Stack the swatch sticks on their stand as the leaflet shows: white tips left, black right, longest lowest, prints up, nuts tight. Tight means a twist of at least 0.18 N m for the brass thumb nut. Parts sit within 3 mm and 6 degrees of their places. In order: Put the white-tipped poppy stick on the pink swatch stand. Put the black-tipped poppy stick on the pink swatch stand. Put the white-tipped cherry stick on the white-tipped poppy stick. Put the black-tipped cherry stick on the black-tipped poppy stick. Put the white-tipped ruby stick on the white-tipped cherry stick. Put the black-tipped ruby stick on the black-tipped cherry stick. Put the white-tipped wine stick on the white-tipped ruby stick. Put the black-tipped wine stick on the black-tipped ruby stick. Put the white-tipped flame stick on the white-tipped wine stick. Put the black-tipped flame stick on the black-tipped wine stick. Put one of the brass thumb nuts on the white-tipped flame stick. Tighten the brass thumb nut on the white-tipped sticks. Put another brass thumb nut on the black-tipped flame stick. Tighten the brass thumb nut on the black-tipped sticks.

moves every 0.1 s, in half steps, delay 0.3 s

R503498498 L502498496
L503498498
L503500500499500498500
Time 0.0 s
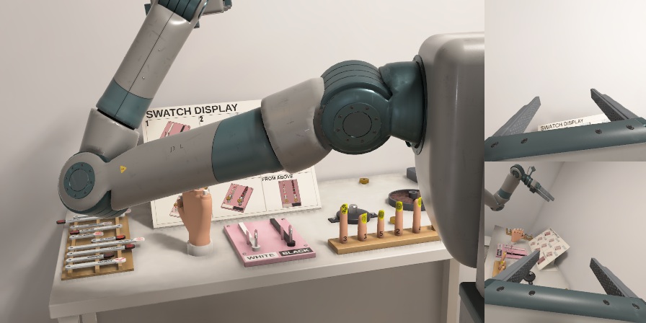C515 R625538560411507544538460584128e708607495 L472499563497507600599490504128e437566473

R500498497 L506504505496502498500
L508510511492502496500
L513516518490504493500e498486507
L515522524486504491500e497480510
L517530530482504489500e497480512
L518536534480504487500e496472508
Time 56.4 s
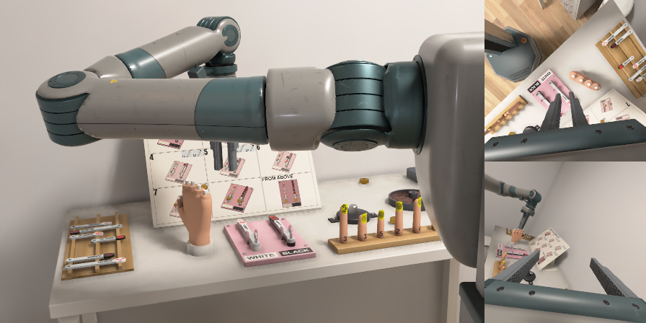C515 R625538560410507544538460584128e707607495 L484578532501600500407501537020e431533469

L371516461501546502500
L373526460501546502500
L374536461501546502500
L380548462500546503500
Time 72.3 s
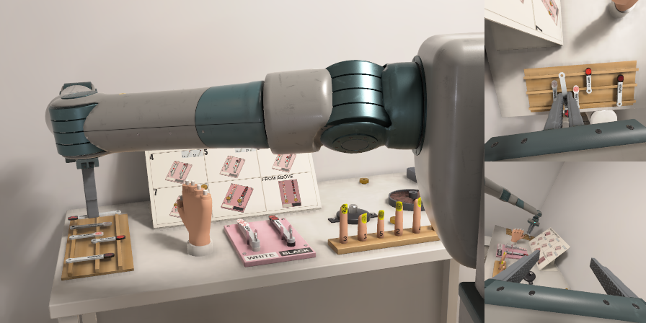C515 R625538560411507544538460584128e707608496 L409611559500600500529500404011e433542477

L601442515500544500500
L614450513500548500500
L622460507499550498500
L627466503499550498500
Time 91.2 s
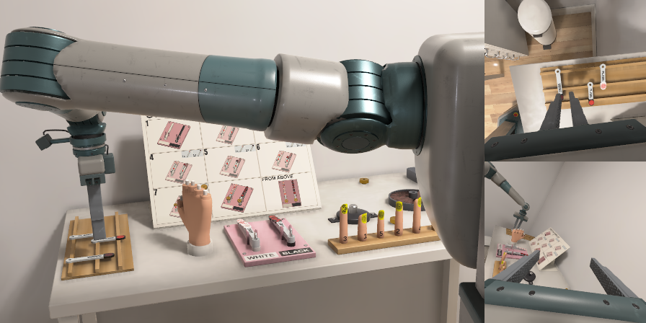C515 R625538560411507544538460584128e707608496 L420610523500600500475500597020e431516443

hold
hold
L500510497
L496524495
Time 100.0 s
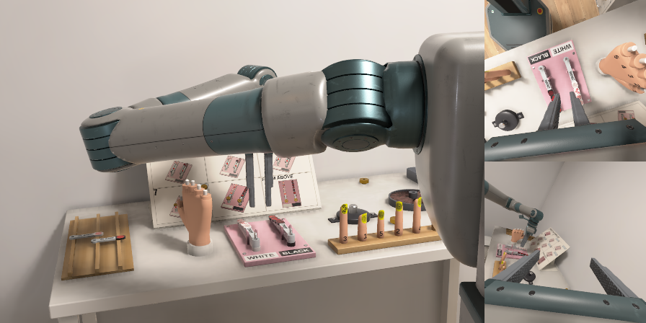C515 R625538560411507544538460584128e707607495 L502604548500600501400500500024e441552493

L373456527501550502500
L372458522501550502500
L370462516501550502500
L370466512501548502500
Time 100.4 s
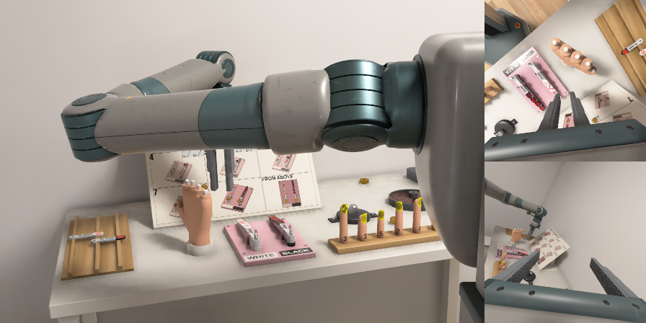C515 R625538560411507544538460584128e707607495 L481596555501600500404501529024e436545485

L368470506501548502500
L365476503502550503500
L363486497502550503500
L364498491501550502500
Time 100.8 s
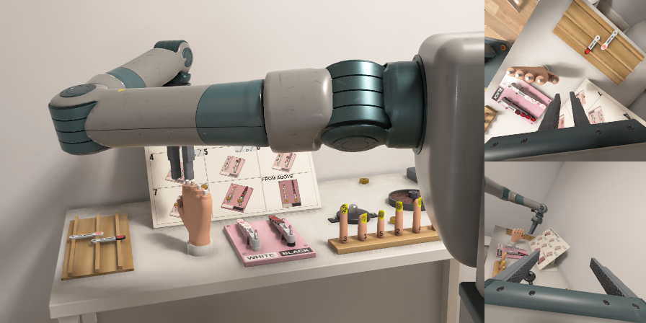C515 R625538560411507544538460584128e707607495 L459590557501600500416501555024e433540478

L368512486500550503500
L371530481500550503500
L383552477501550504500
L398576473502550503500
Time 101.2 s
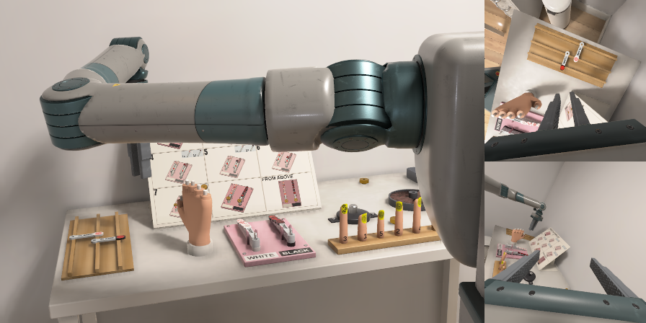C515 R625538560411507544538460584128e707607495 L436588557502600500436501576024e432537474

L421588474501546502500
L447592479501542502500
L470580487500532503500
L487560492
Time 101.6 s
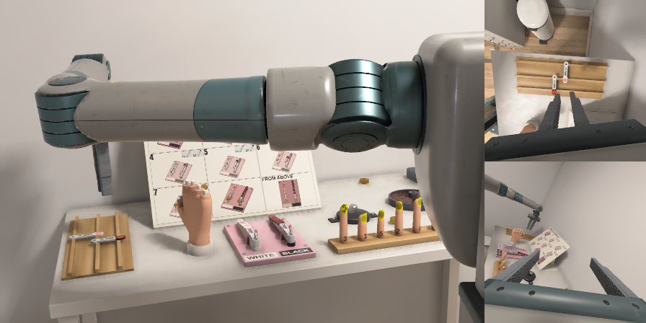C515 R625538560411507544538460584128e707607495 L417598553501600500460501592024e431535470

L495538496501508502500
hold
hold
hold
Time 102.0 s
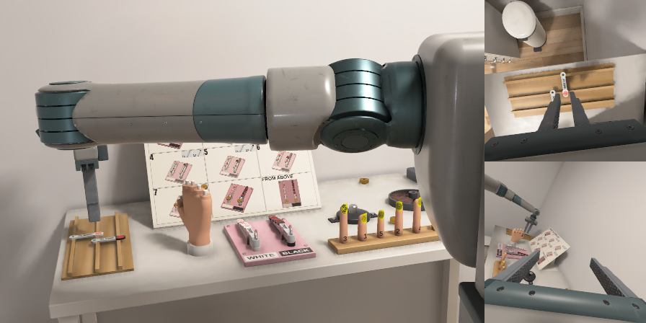C515 R625538560411507544538460584128e707607495 L411611551501600499476501597024e431536469

hold
L504510499
L507522500
L507530500
L504526499
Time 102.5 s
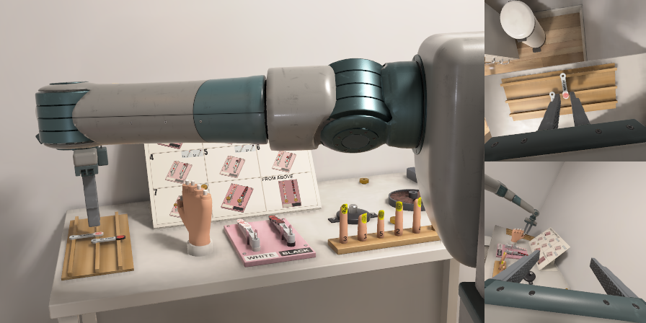C515 R625538560411507544538460584128e707607495 L411613551501600500477501597024e431536469

L502520499
L500516497
L500510497
hold
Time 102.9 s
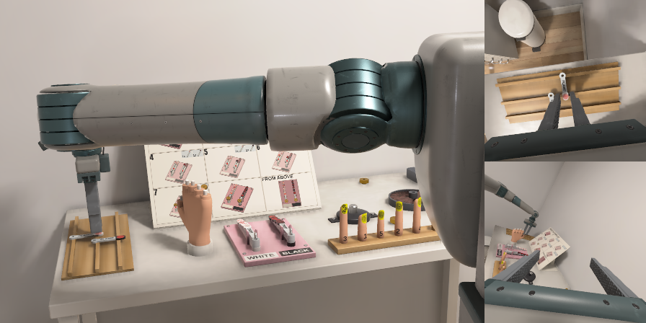C515 R625538560411507544538460584128e707607495 L412617551501600500477501597024e431537469

L502500499
hold
L503498498501502502476
hold
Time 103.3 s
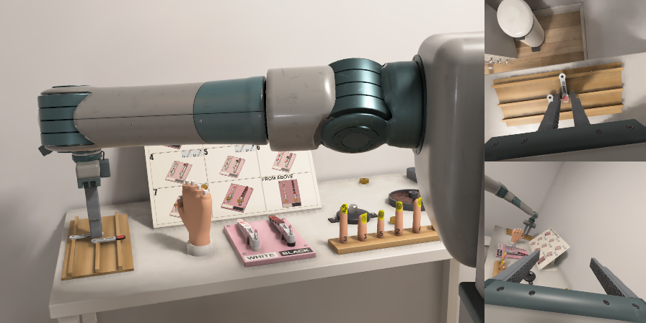C515 R625538560411507544538460584128e707607495 L412619551501600500477501597024e431538470

hold
L500496497500500500500
L502492499
L502486499
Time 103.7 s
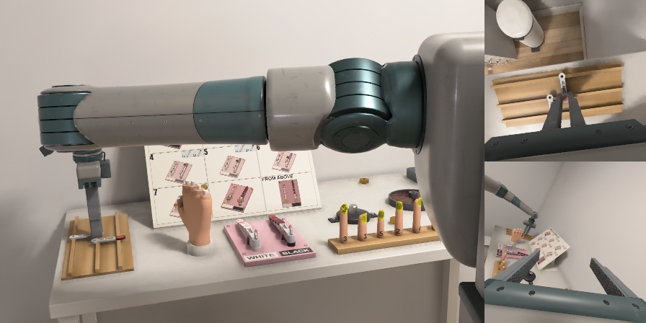C515 R625538560411507544538460584128e707607495 L412620551500600500477500597015e431538469

L502474499
L500460497
L500454497
L500458497
L502468499
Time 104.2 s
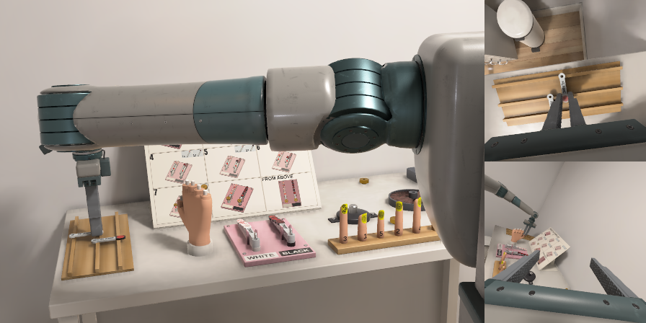C515 R625538560411507544538460584128e707607495 L412618551500600500477500597015e431537469

hold
hold
hold
hold
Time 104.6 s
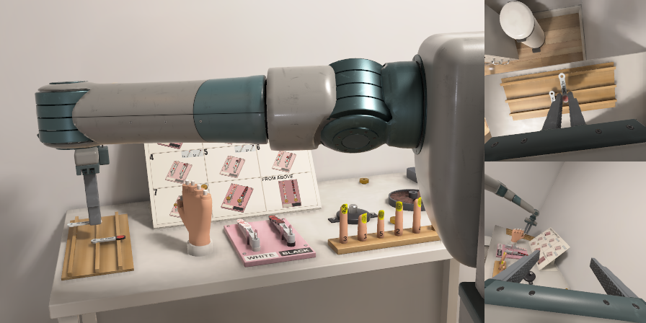C515 R625538560411507544538460584128e707607495 L412612551500600500477500597015e431536469

L505476496500492500500
L512454496500482500500
L530426493500472500500
L552410489500464500500
L572404484500458500500
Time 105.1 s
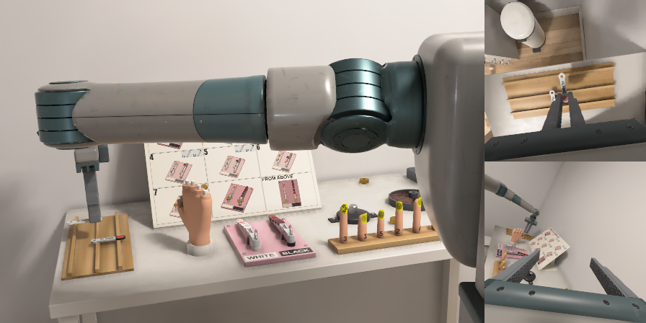C515 R625538560411507544538460584128e707607495 L412610551501600500476500597015e431536469

L587408480500454500500
L598416477499452498500
L606424479499452498500
L612434477499452498500
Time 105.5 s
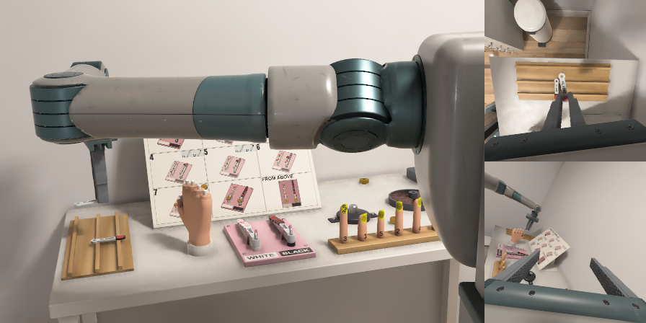C515 R625538560411507544538460584128e707607495 L419597550500600500458500591015e430532466

L617440476499452498500
L620448474499452498500
L623456474499452498500
L625466474499452498500
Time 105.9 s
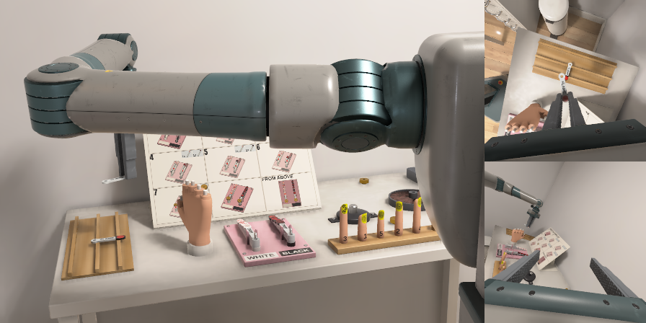C515 R625538560411507544538460584128e707607495 L435584548499600500435499576015e430529463

L628476475499452498500
L630488474499452498500
Re498502501 L630502474499452498500e512528553
L627522473499452498500
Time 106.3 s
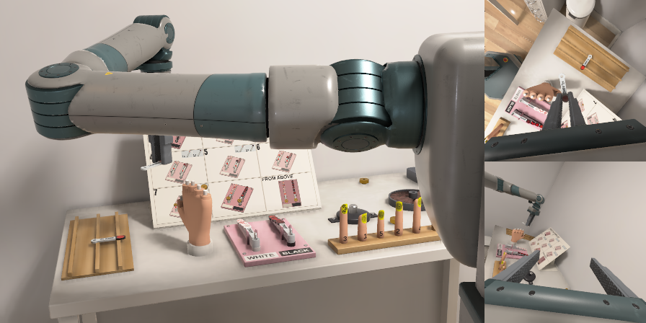C515 R625538560411507544538460584128e707607495 L455577544499600500416499555015e430531465

L622538477500452497500
L612562479499452496500
L596582481498452497500
L577600483498452497500
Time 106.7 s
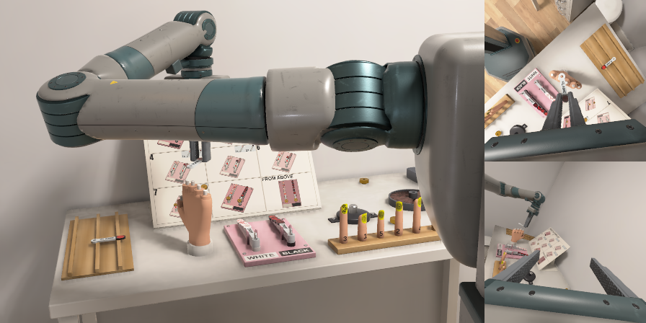C515 R625538560411507544538460584128e707608495 L476577540498600500404498530015e432535473

L558610487499454498500
L539604489502458499500
L524592492502464499500
L514570495502476499500
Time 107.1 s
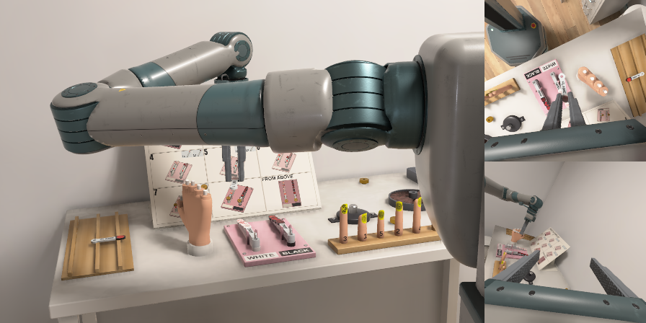C515 R625538560411507544538460584128e707607496 L493589538499600499400499502015e434541480

L506550498
L503528498
hold
hold
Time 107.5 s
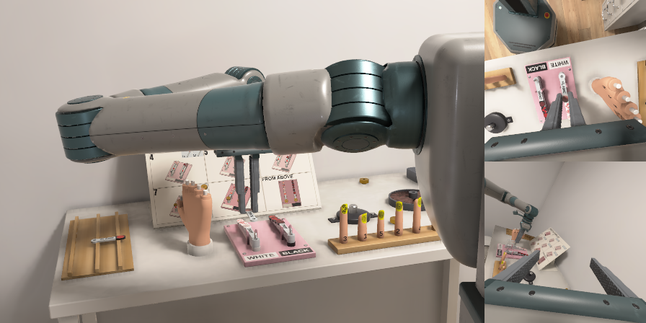C515 R625538560411507544538460584128e707607496 L498607537500600499402500479015e435545481

hold
L500500500
L500502503
L501504502
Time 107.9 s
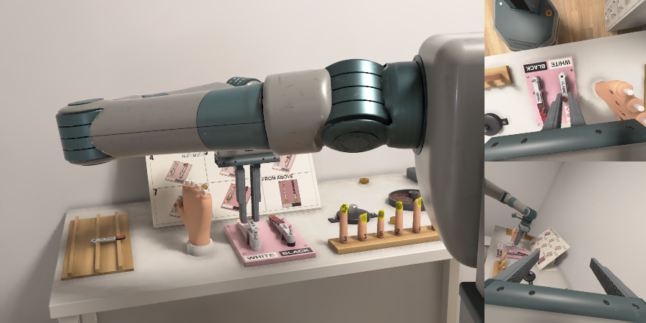C515 R625538560411507544538460584128e707607496 L498609537500600499402500478015e435546481

L503504500
L502504499
L502506499
L500512497
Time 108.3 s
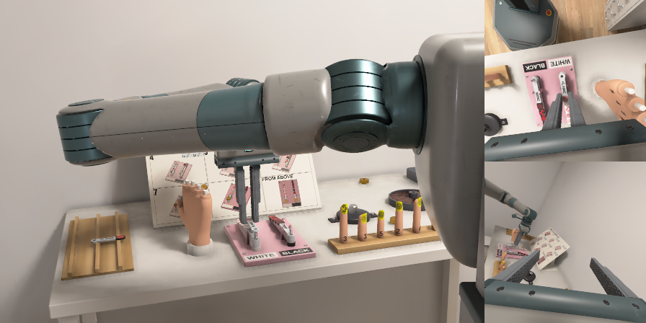C515 R625538560411507544538460584128e707608496 L498610537500600499402500478015e435546481

L500518497
L500518497
L502512499
L502506499
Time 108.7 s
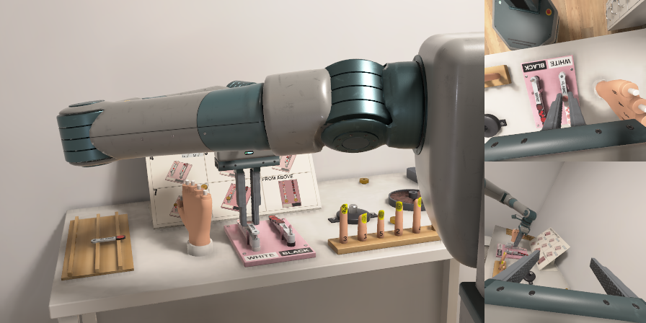C515 R625538560411507544538460584128e707607496 L498612537500600499402500478015e435546481

hold
hold
hold
L500498497500500500510
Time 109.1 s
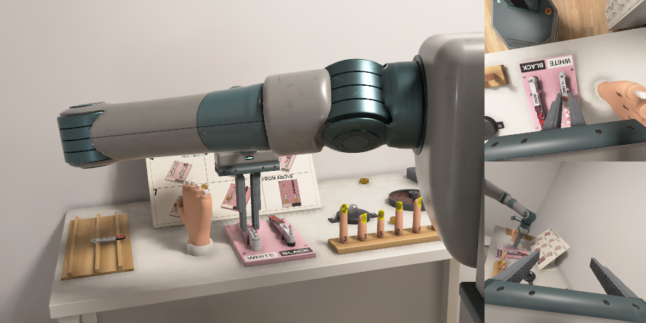C515 R625538560411507544538460584128e707607496 L498614537500600499402500478015e435547481

L500498497500500500509
hold
hold
L502494499
L500476503501502502500
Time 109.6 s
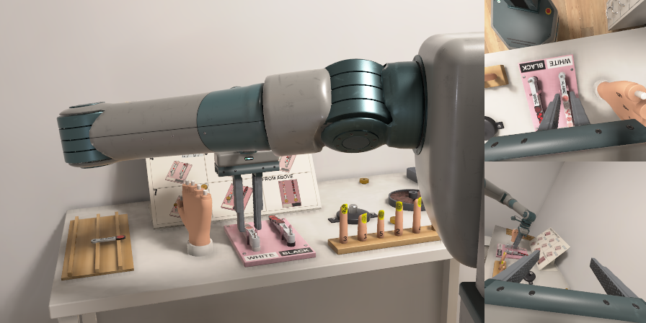C515 R625538560411507544538460584128e707607496 L498614537500600499402500478024e435547481

L495458514501510502500
L478450541500528500500
L457454569500546500500
L434462589500558500500
L417472594500564500500
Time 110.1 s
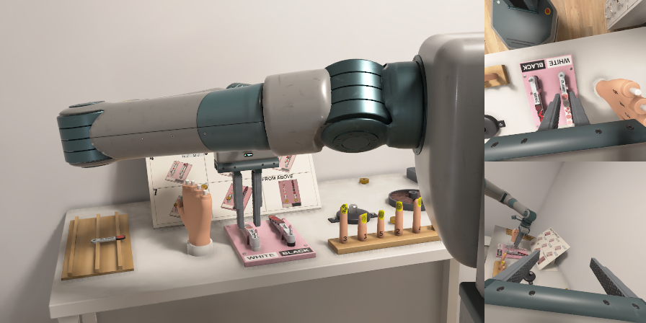C515 R625538560411507544538460584128e707607496 L497611538500600500402500480024e435546481

L401476585501566502500
L390482574503568500500
L380486556503568500500
L372492542503568500500
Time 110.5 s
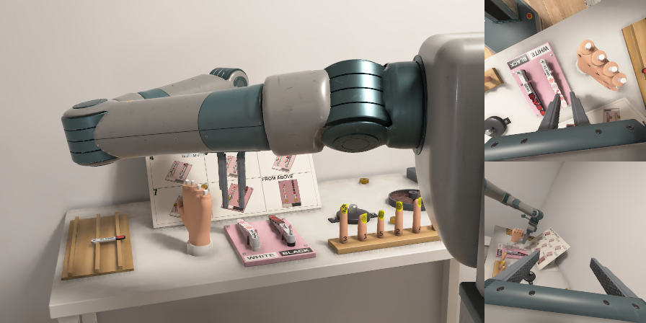C515 R625538560411507544538460584128e707608496 L488605551500600499400500510024e436547485

L367496522502568503500
L364500501502568503500
L366506480502568503500
L368510463501568502500
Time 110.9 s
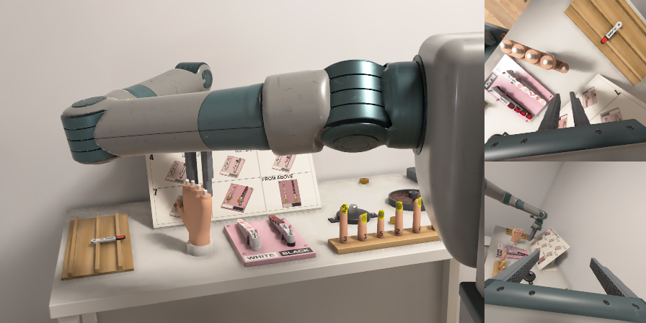C515 R625538560411507544538460584128e707607496 L468603562501600499412502547024e436546484

L377516444501568502500
L386522433503566500500
L406526430501560502500
L426528438501550502500
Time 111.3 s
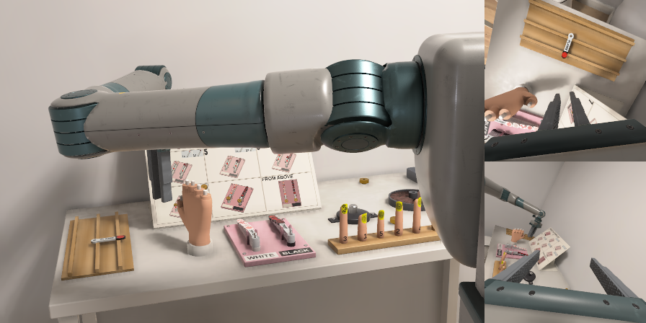C515 R625538560411507544538460584128e707608495 L446604560501600499437501578024e433541476

L453530453501534502500
L473526470
L488518484
L497508492500502500500
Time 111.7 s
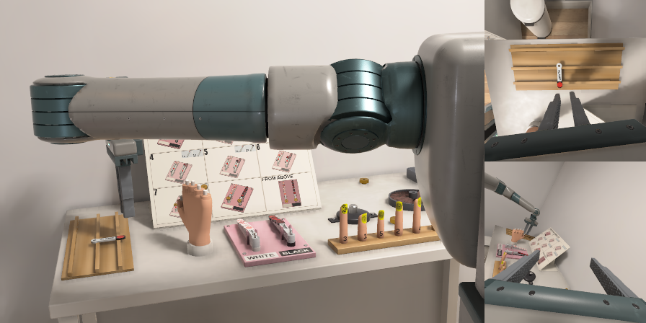C515 R625538560411507544538460584128e707608495 L429609549501600499468501595024e430532465

hold
hold
hold
L502508496
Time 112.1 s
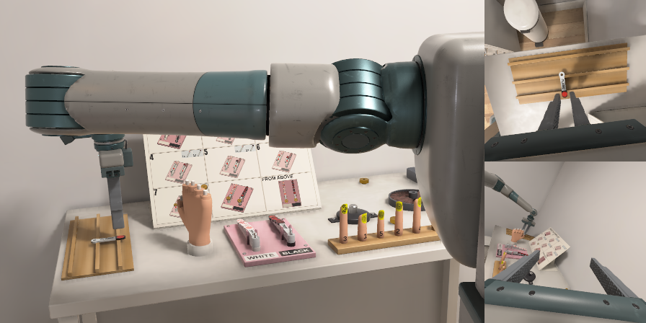C515 R625538560411507544538460584128e707608495 L426612546501600500475500597024e430530462

L502520496500502500500
L502528496
L502526496
L502522499
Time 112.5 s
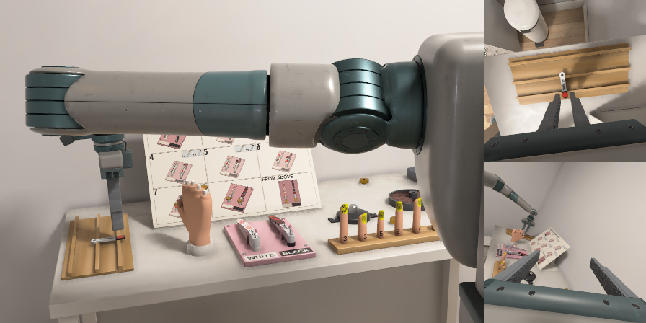C515 R625538560411507544538460584128e707608495 L425613545501600500476501597024e430530462

L502516499
L502510499
hold
hold
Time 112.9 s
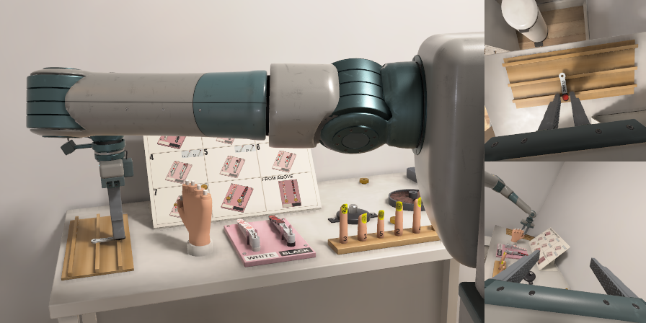C515 R625538560411507544538460584128e707608495 L426618545501600499476501597024e430531462

hold
L502498496501500502476
hold
hold
L502498499
